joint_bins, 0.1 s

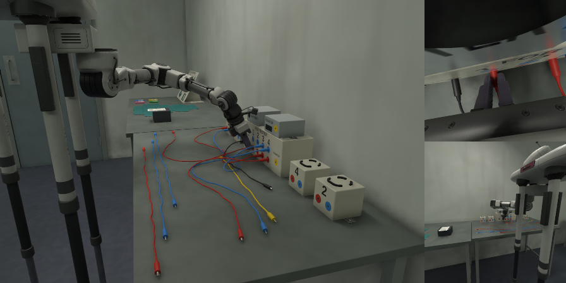R joints -56 92 105 110 -63 -62 -62, 800 22 861, 44 0 -90, 0 -100 0, 10. Torso joints 673. Base. Camera 349 -1072 1239, 25 93 -29, 97 -26 -1

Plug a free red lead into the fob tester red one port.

128 128 128 128 128 128 128 47 128 128 128 128
